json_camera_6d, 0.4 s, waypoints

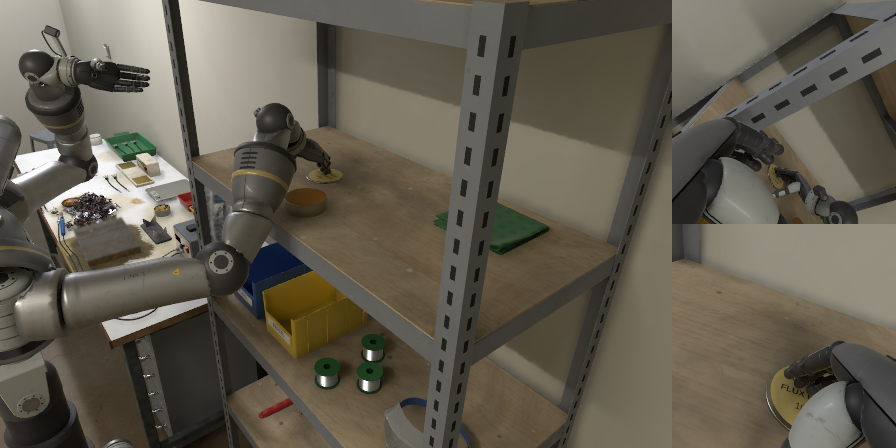R -78 -125 1184, -20 62 76, 85 -27 45, 81, tips 13 -10 103, 18 89 104, 3 90 105, -10 90 102, -24 88 86. L -452 -329 1103, 81 21 -56, -58 10 -81, 81, tips 13 10 103, 18 -89 104, 3 -89 105, -11 -90 102, -24 -88 86. Camera 1848, 0 -88 -48
{"right": {"position": [-0.078, -0.125, 1.184], "rotation": [-0.480, -0.739, 0.474, 0.854, -0.267, 0.447], "gripper": 0.081, "thumb": [0.013, -0.010, 0.103], "index": [0.018, 0.089, 0.104], "middle": [0.003, 0.090, 0.105], "ring": [-0.010, 0.090, 0.102], "little": [-0.024, 0.088, 0.086]}, "left": {"position": [-0.452, -0.329, 1.103], "rotation": [0.107, -0.973, -0.204, -0.583, 0.105, -0.806], "gripper": 0.081, "thumb": [0.013, 0.010, 0.103], "index": [0.018, -0.089, 0.104], "middle": [0.003, -0.089, 0.105], "ring": [-0.011, -0.090, 0.102], "little": [-0.024, -0.088, 0.086]}}

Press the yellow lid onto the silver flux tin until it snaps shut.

{"right": {"position": [-0.097, -0.113, 1.174], "rotation": [-0.479, -0.741, 0.470, 0.855, -0.272, 0.442], "gripper": 0.081, "thumb": [0.013, -0.010, 0.103], "index": [0.018, 0.089, 0.104], "middle": [0.003, 0.090, 0.105], "ring": [-0.011, 0.090, 0.102], "little": [-0.024, 0.088, 0.086]}, "left": {"position": [-0.453, -0.329, 1.103], "rotation": [0.106, -0.973, -0.204, -0.583, 0.105, -0.805], "gripper": 0.081, "thumb": [0.013, 0.010, 0.103], "index": [0.018, -0.089, 0.104], "middle": [0.003, -0.089, 0.105], "ring": [-0.011, -0.090, 0.102], "little": [-0.024, -0.088, 0.086]}}
